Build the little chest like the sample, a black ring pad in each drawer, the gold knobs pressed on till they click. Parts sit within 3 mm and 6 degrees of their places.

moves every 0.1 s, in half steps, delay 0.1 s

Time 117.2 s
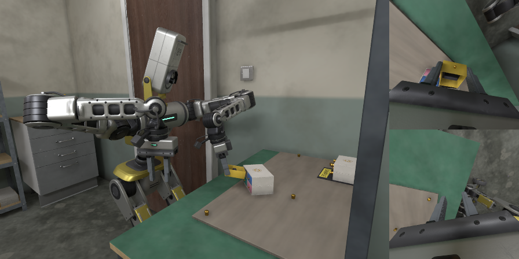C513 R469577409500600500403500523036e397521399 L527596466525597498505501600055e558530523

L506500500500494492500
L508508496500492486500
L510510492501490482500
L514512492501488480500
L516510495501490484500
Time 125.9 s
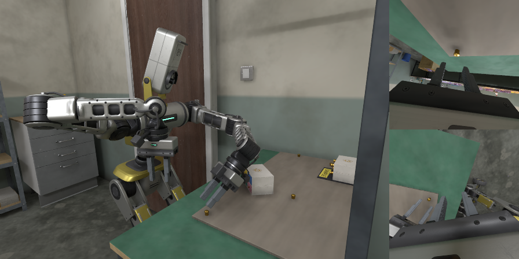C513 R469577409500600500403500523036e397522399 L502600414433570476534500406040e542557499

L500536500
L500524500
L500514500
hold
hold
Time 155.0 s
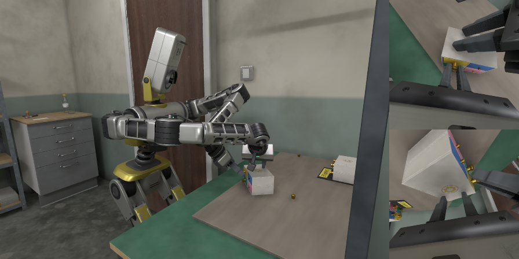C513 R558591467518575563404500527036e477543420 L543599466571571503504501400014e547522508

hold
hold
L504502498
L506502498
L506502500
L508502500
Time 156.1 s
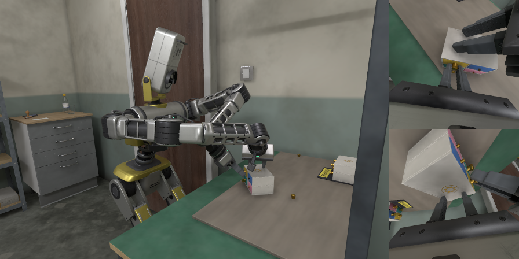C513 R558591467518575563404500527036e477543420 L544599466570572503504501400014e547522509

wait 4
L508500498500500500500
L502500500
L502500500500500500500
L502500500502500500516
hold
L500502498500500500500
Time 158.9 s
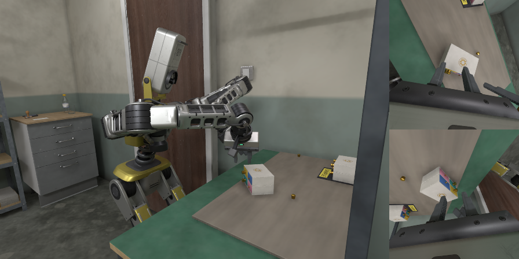C513 R537579445514586550404500527036e458529405 L548578470555582484523467408040e556514536

R479524479494500502500 L584482449444464550500e526556569
R492516492 L582498439448464554500e521558541
L578512433452466558500e515556517
L572528428458466561500
L566542428462468563500
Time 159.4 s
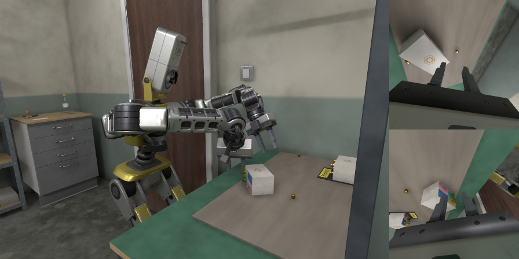C513 R531583439513588546404500527036e453529402 L570573455524585454569452446040e563527553

L552558428468472561500
L538572431474474559500
L516580440482480549500
L502580452487486540500
L493564468491492528500
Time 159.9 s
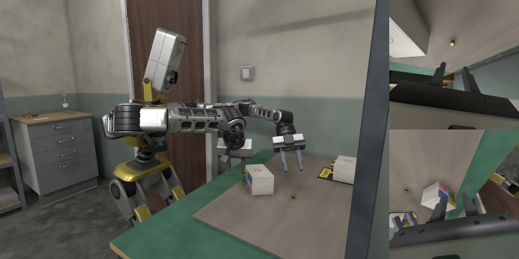C513 R532583439513588546404500527036e453529402 L583588438495575434597488478040e564545543

L493542482495496516500
L494520490498498506500
hold
hold
hold
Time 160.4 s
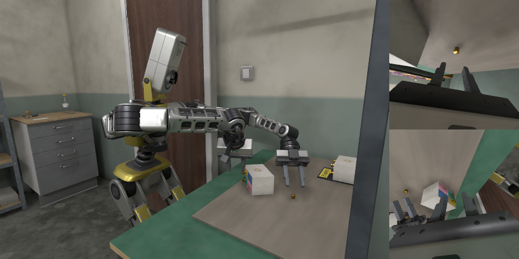C513 R531583439513588546404500527036e453529402 L582598433487571431598500482040e563554538

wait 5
L498498502
hold
hold
hold
L498512500e500498498
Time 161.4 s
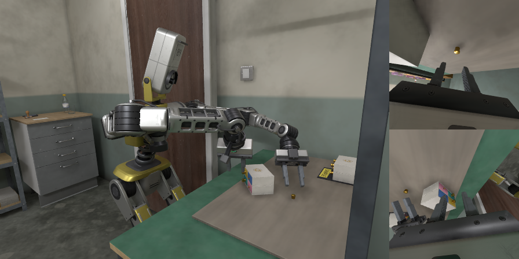C513 R531583439513588546404500527036e454529402 L582598433487571431598500482040e563553539

L498526500
L498538500
L498544502
L500536500
L500524500
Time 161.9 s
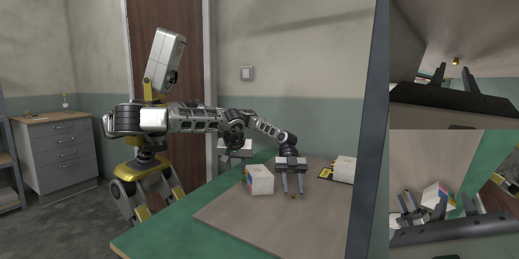C513 R531583439513588546404500527036e454529402 L581606434487571431598500482040e563556538

L498512500
hold
L500500500
L500500500500500500461
hold
hold
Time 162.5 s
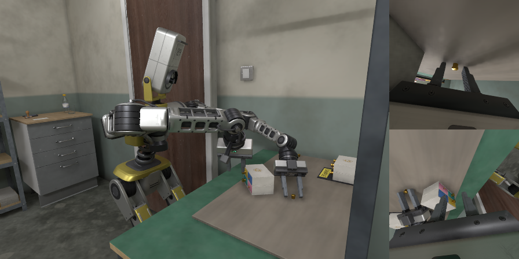C513 R531583439513588546404500527036e454529402 L581608434487571431598500482032e563558538

hold
hold
hold
L500486500
L502468504
L507446526
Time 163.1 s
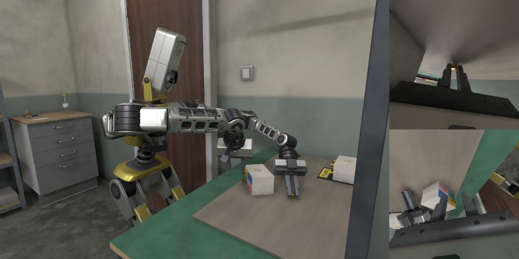C513 R532583439513588546404500527036e454529402 L581606434487571431598500482014e563557538

L508434550
L490428564e510458574
L462434567502502496500e505452582
L440442562507508478500
L426454558513516458500
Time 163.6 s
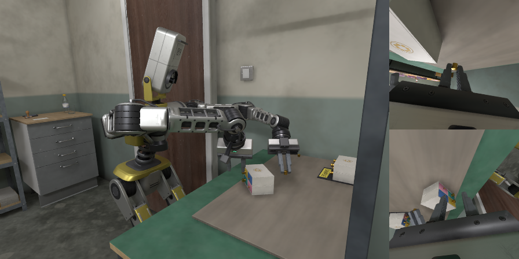C513 R531583439513588546404500527036e454529402 L577589448490572431598497482014e565548553

L420464549522524443500
R502500500 L421476541528528433500
R510500504 L425486532536532429500
R520500509502500500500 L429494524540534431500e492438434
R539498517508500498500 L435502516546536435500e487436412
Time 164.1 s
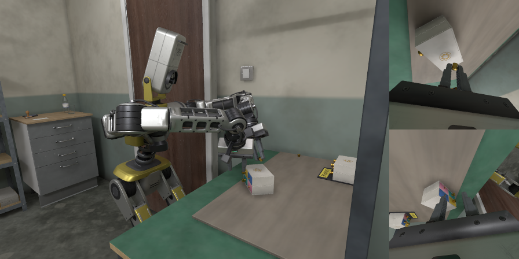C513 R533583440513588546404500527036e454529403 L557582459520584450575454453014e564533558

R559496526512500496500 L442508510550536440500e478440393
R575496534514500494500 L446518502556534444500e466448373
R581496537514500494500 L450526496560534448500e453460362
R577502535516500495500 L457540483564532454500e439480356
R565508530514500494500 L465552471563530460500e427504358
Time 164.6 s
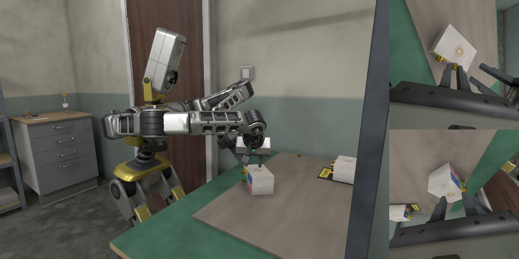C513 R550582447515582556404500527036e468534411 L542586460554582480527461412014e556519529

R543514519510500496500 L477562459557526468500e428530374
R522516511508502498500 L489564456545520477500e439544402
R508512504504502498500 L497552464530512487500e454538434
L499534476518508493500
L500516488
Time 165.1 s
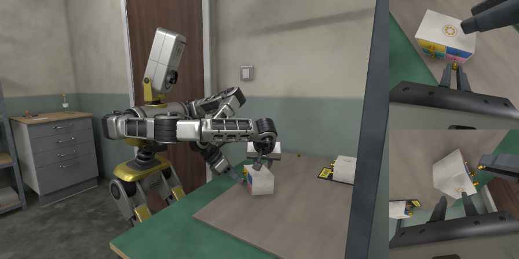C513 R558585451517577562404500527036e477540420 L538601450570571503505498400014e540525499

hold
L500500500500500500500
hold
hold
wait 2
R502506500
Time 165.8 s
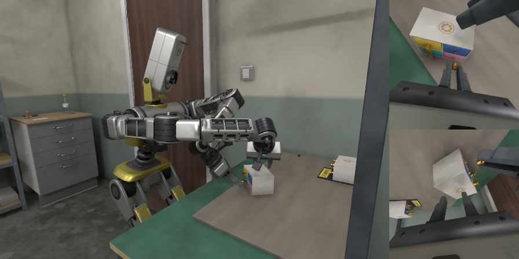C513 R558585451517577562404500527036e477540419 L538602450571571503504500400014e538527497

R502514500
R500522500
R500526498
R500520498
R500514500
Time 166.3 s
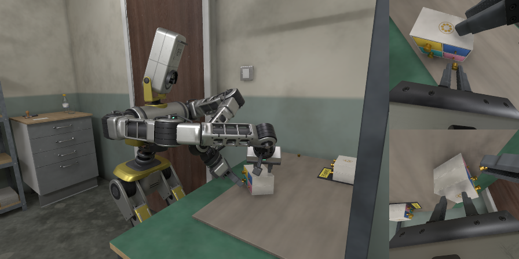C513 R559590451517577562404500527036e477543419 L538602450571571503504500400014e538527497

R500510502500498500500
R500510502
R502512502
R502518502
R502522504
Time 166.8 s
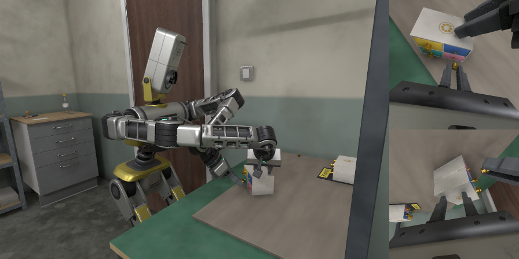C513 R559591451517576562404500527036e477544420 L538602450571571503504500400014e538527497

R502524504
hold
R502524504
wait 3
R502526504 L506508500
L510516502
R500528502 L514524504500498500500
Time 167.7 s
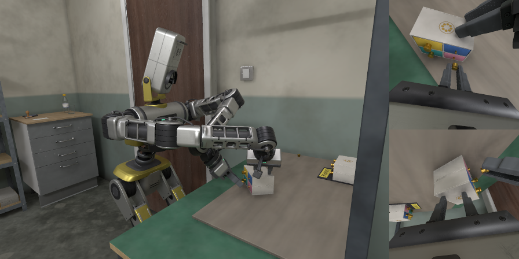C513 R559591451517576563404500526036e477545420 L538603450571571503504500400014e538527497

L516526505
L516522503
L514514500
hold
hold
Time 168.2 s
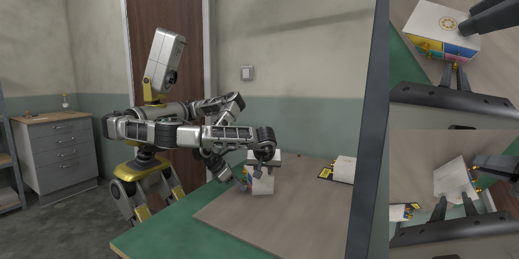C513 R559591451518576563404500526036e477545420 L542608451571570504505500400014e539531497

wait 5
L504502498
hold
L504504500
hold
hold
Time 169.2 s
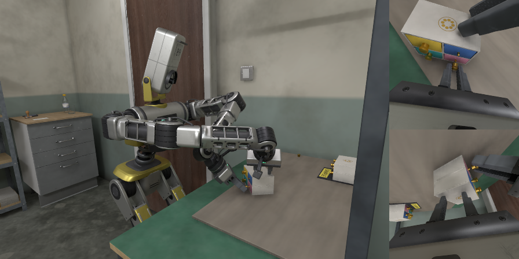C513 R559591451518576563404500527036e477545420 L542608451571571504505500400014e540531498

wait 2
L504502500
L504504500
L506504500
L506502500
L506502500
L506502498
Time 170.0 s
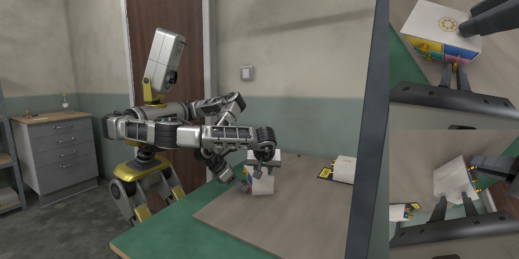C513 R559591451518576563404500527036e477545420 L543608451571571504505500400014e540531498

L506502498
L506502500
L508502500
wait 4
L506500500
L506498500
L504498498
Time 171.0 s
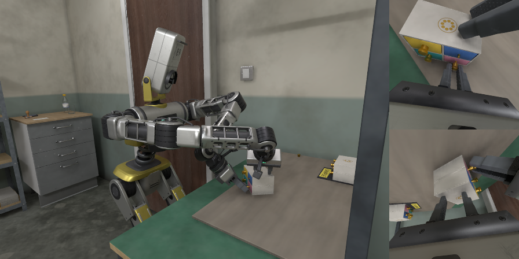C513 R559591451518576563404501527036e477545420 L543608451570571503505500400014e541531498

L504500496
L506502496
L502506498
hold
L500506500
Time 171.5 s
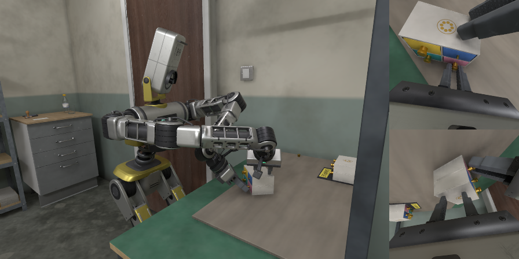C513 R559591451518576563404500527036e477545420 L544608451571570504505500400014e540531498

hold
L502508502
L502506504
L500506504500500502500
L502504504
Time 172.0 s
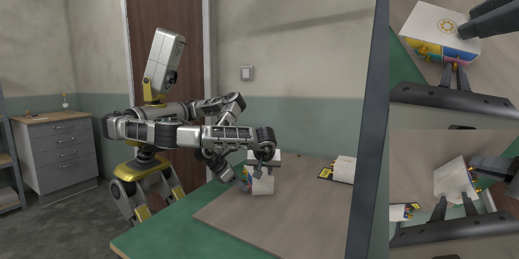C513 R559591451518576563404501527036e477545420 L544608451571570503505500400014e540531498

L502502502
hold
L502500500
L502500498
L502500496
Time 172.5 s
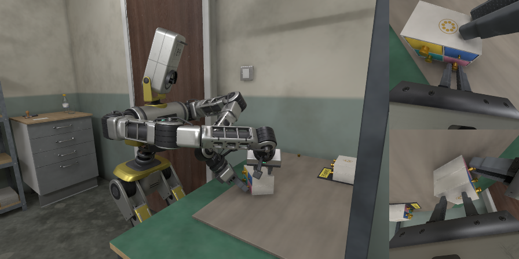C513 R559591451518576563404500527036e477545420 L543608451571570503505500400014e541531499

L504502496
L506504498
hold
hold
hold
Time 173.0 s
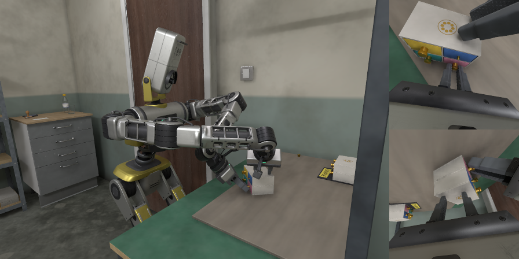C513 R559591451518576563404500527036e477545420 L544608451571570503505500400014e541531499

R500530502 L504504500
R500532502 L506504500
L508504500
L508504498
L510502498
L512502500
L514504500
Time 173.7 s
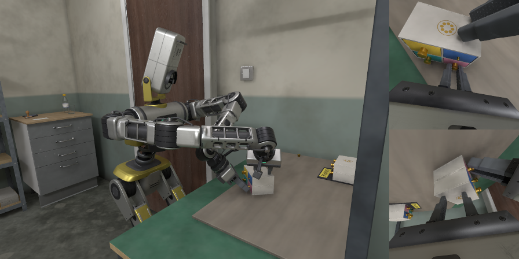C513 R559591451518575563404501527036e477545420 L544608451571571503505500400014e541531499

L516504501
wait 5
L508502500
L502502498500500500500e496494498
hold
L502502498500500500516
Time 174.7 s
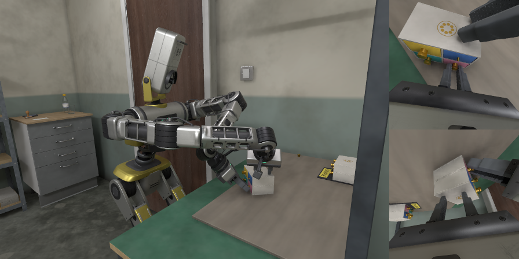C513 R559591451518575563404500527036e477545420 L545608451570571503505500400014e541530499

hold
hold
hold
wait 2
L490496500
L476488501
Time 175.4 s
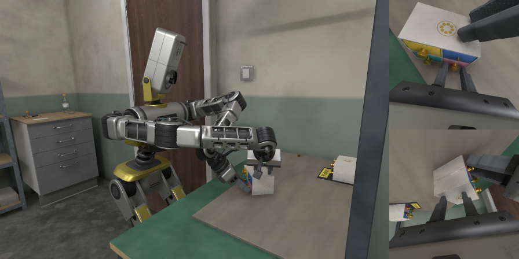C513 R559591451518575563404500527036e477545420 L544608451571571503505500400030e541530499

L468466511510506502500
L467442525520514505500
L479424541528520505500
L494420556536522505510e511436540
L516426567542526507500e520438557
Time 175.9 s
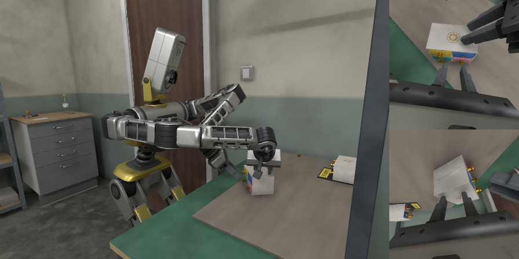C513 R559591451518575563404501527036e477545420 L537594458569572506493515401030e541522501

L532434573544528509500e530448571
L545444578544528511500e535460581
L555452578542528511500e535468587
L563462578542528511500e533476591
L568468576542528511500e529484593
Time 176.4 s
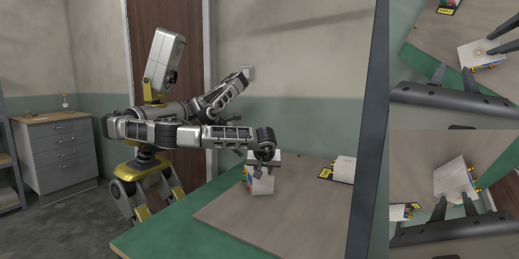C513 R559591451518575563404500527036e477545420 L547577478566574516466548419040e548509521

L572474574540528513500e525492595
L574478574540528515500e521496595
L576482575540528515500
L578486571538528515500
L580490571536528515500
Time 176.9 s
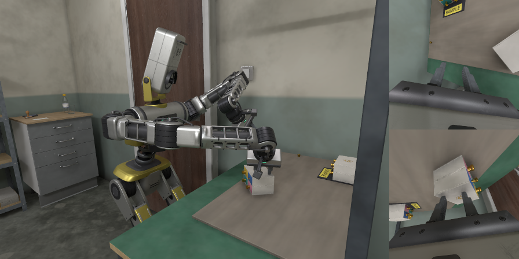C513 R559591451518575563404501527036e477545420 L566571498562574526441565452040e554507546

L582494569535528517500
L584498567537528517500e500516568
L584502567537528519500e496514560
L584504565535528519500e498520552
L586510563533528519500e499520544
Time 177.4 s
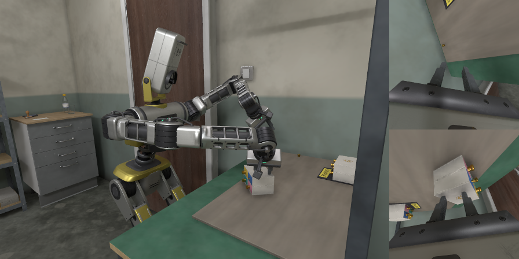C513 R559591451518575563404501527036e477545420 L587569517557574535423563491040e556512567

L586516561533528521500e503528536
L586518559533528521500e509546530
L588526555533530523500e511550522
L588532553533530523500e512544510
L586540547531528523500e514540496
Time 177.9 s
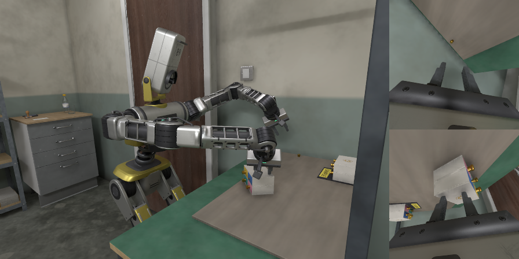C513 R559591451518575563404500527036e477545420 L610574534552574544415543529040e557522576

L585548543531528525500e514536486
L579558533529528525500e517534475
L573564520527526523500e517536467
L562572508523522521500
L548572500519518517500
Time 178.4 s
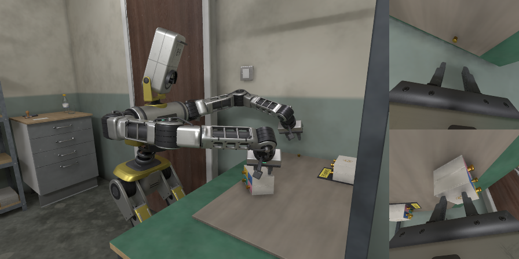C513 R559591451518575563404501527036e477545420 L630588544546572552418512556040e561532572

L534556495514514512500
L522538493508510508500e507528478
L510520494
L504510496
hold
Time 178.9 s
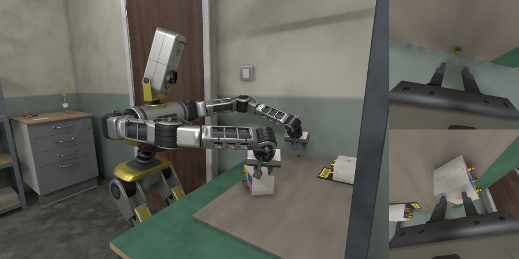C513 R559591451518575563404500527036e477545420 L636598544545571554423500564040e564539564

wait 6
L502504498
hold
hold
L502504498
hold
L502506498
L502514500502500500500
L502526500
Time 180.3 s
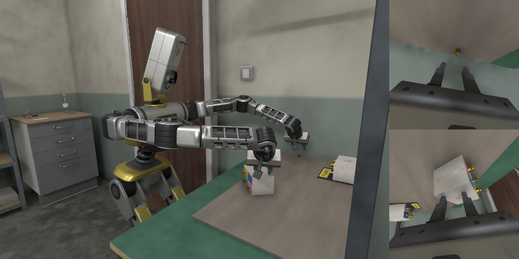C513 R559591451518575563404501527036e477545420 L636599543545571554423501564040e564539564

L502538502
L502544502
L502538500
L502528498
L502516498
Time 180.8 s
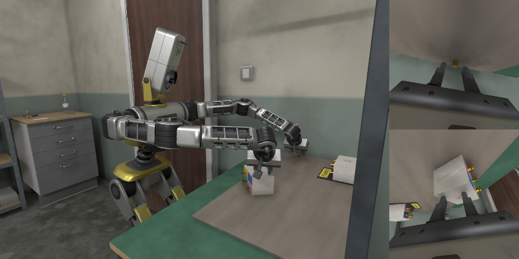C513 R559591451518575563404500527036e477545420 L636607544545571554423500564040e564543562

hold
hold
L502502500500502502461
hold
L502504500500500500500
hold
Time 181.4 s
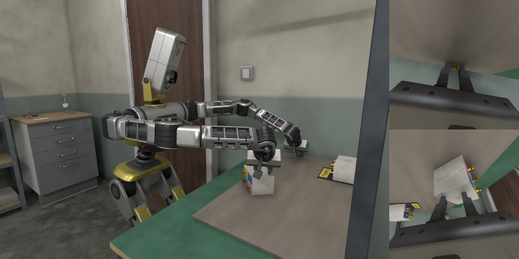C513 R559591451518575563404501527036e477545420 L636608544545571554424500565014e564543562

hold
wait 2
L502490498
L498472496
L485450483498498498500
L467438469492494494500
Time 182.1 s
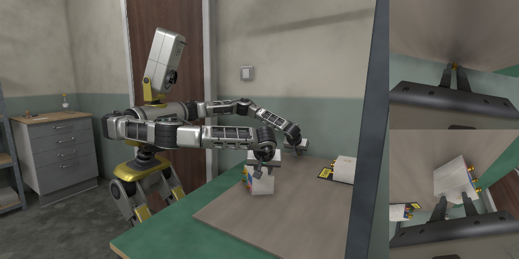C513 R559591451518575563404500527036e477545420 L636605544546571554424500564014e564542563

L448440448481484483500e493466518
L434454438471474475500
L424466429461468471500
L422474427455466468500
L422480425453462468500
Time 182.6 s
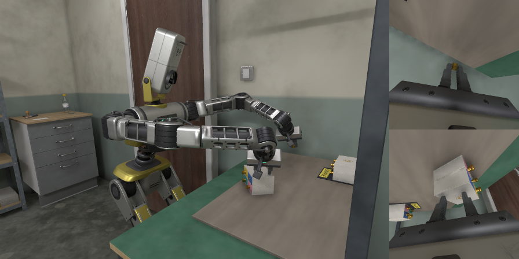C513 R559591451518575563404500527036e477545420 L621591530550573547417527548014e563536568

L422486423451460468500e502494486
L421490421447462470500e503492482
L420490423447462472500
L420490423445460476500
L421494421445460478500
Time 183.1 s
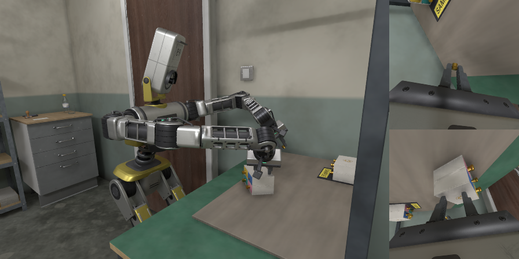C513 R559591451518575563404501527036e477545420 L599586510559575531422562498014e563534564

L421496421443460480500
L421498421443460482500e504494444
L421498421440460484500e498474436
L421498421440460486500e490460426
L423502421438460490500e487466424
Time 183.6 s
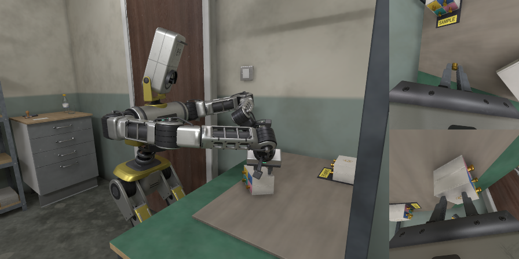C513 R559591451518575563404501527036e477545420 L577584489565575513446558439014e564533550

L423504421436460492500e479470415
L423506419436460494500e479482417
L421508419436460496500e473490413
L423512419436462500500e469504413
L427516422438464502500e469520419
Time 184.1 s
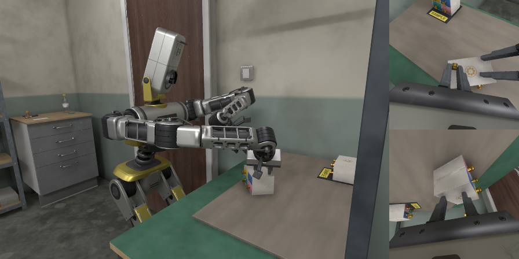C513 R559591451518575563404500527036e477545420 L555584468570572495479514403014e558527527

L434526424444468502500
L444536432454474502500
L466536453472486503500
L485530473
L498520488
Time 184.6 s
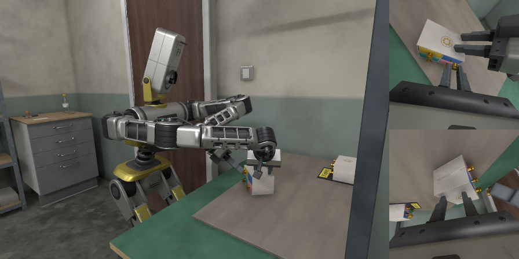C513 R559591451518575563404501527036e477545420 L539591450572567482504470405014e550535508

L502508496500500500500
hold
L502502500
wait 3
L506510500
L510518502
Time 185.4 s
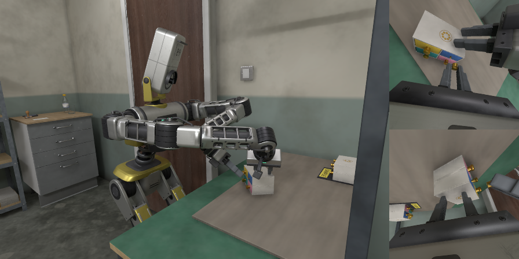C513 R559591451518575563404501527036e477545420 L538593449572567481504469405014e550537507

L514524504498500500500
L516526507e508506508
L516522505
L514516500
L510510498
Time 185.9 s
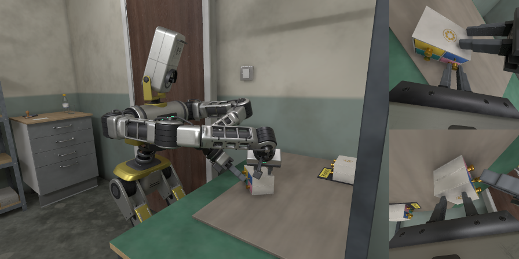C513 R559591451518575563404501527036e477544420 L541599450572567481504469405014e551539509

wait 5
L502502500
L504502500
hold
L506502498
L506502498
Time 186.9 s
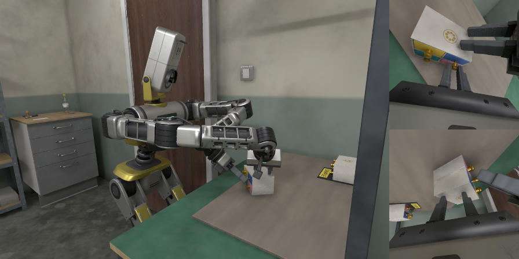C513 R559591451518575563404501527036e477545420 L542599451572567481504469405014e552539509

L506502500
L506502500
L506502498500500502500
L506502498
L506502500
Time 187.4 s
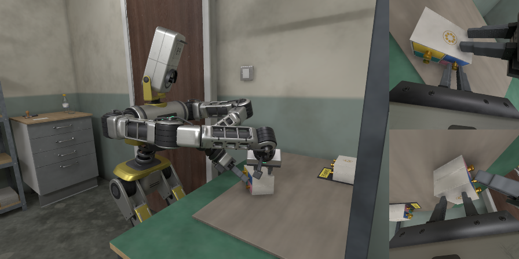C513 R559591451518575563404501527036e477545420 L543599451572567481504469405014e552539510

hold
hold
hold
L504502498
L506502498
L508502498
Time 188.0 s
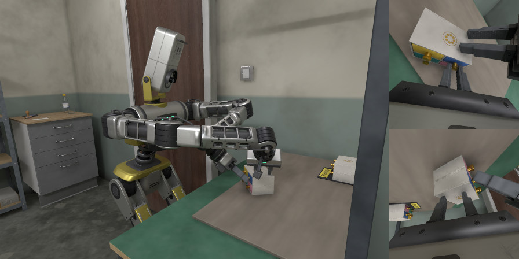C513 R559591451518575563404501527036e477545420 L544599451571567481504469405014e552539511

L508502498
L510502500
L512502500
L514502500
hold
